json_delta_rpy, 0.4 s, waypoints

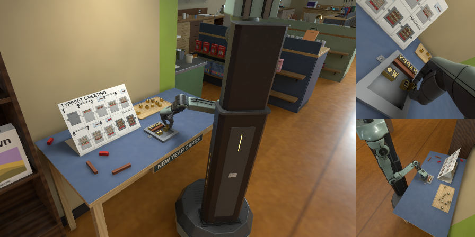R 147 351 46, 16 -13 -98, 77 64 4, 9, tips 20 36 148, 21 75 150, 8 54 75, -13 51 67. Base. Camera -1082 460 835, 85 -12 -51, -11 -99 4

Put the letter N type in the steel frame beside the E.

{"arm": {"position": {"x": -12.9, "y": 13.7, "z": -0.6}, "grip": 0.00, "thumb": {"thumb_x": 1.0, "thumb_y": 13.0, "thumb_z": -3.2}, "index": {"index_x": 1.7, "index_y": -11.4, "index_z": -3.2}, "middle": {"middle_x": 0.0, "middle_y": 0.0, "middle_z": -0.1}, "ring": {"ring_x": 0.0, "ring_y": 0.0, "ring_z": -0.1}}, "base": {"forward": -0.2, "left": 0.0, "turn_left": 0.0}}
